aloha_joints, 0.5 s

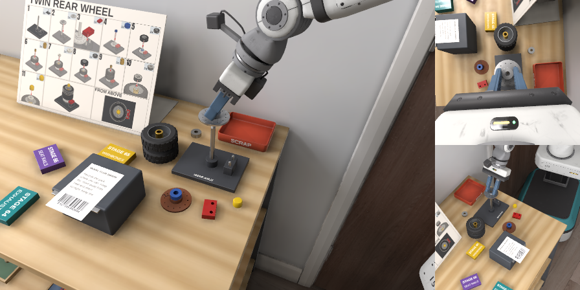R joints 21 18 102 9 32 164, 629 -204 163, 46 -10 -88, -20 -98 0, 25. Torso joints 317. Camera 553 304 492, 10 -77 -63, -99 -17 4
[0.374, 0.322, 1.779, 0.148, 0.562, 2.862, 0.23, 0.317]

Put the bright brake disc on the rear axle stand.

[0.375, 0.341, 1.798, 0.159, 0.524, 2.849, 0.00, 0.317]
